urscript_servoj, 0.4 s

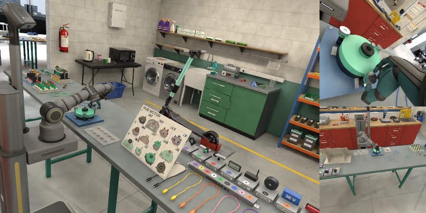R joints 0 67 48 50 -9 88 -107, 488 245 69, 1 0 -100, -74 67 -1, 22, tips 13 15 90, 14 63 92, 6 36 62. Torso joints 553. Base. Camera -422 -1215 773, 71 61 -34, 68 -71 15
servoj([0.0044, 1.1610, 0.8429, 0.8649, -0.1508, 1.5314, -1.8737])
rq_move(185)
set_thumb([0.013, 0.015, 0.090])
set_index([0.014, 0.063, 0.092])
set_middle([0.006, 0.036, 0.062])
set_torso([0.553])
set_base([0.000, 0.000, 0.0000])

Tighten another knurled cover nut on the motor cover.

servoj([0.0146, 1.1534, 0.8421, 0.8886, -0.1461, 1.5092, -1.8621])
rq_move(202)
set_thumb([0.014, 0.019, 0.090])
set_index([0.014, 0.058, 0.092])
